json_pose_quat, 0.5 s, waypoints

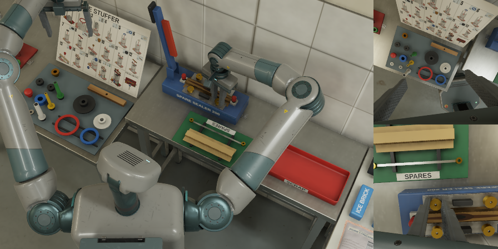R 595 -279 904, 0 0 -100, 66 75 0, 24. L 681 230 1193, 0 0 -100, 0 -100 0, 128. Base. Camera -488 -181 2447, 53 1 -85, 0 -100 -2
{"right": {"position": [0.595, -0.279, 0.904], "rotation": [0.002, -0.350, -0.937, -0.001], "gripper": 0.024}, "left": {"position": [0.681, 0.230, 1.193], "rotation": [0.001, -1.000, 0.000, 0.001], "gripper": 0.128}, "base": [0.000, 0.000, 0.000]}

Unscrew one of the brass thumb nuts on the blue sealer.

{"right": {"position": [0.596, -0.279, 0.904], "rotation": [0.001, 0.277, -0.961, 0.000], "gripper": 0.016}}
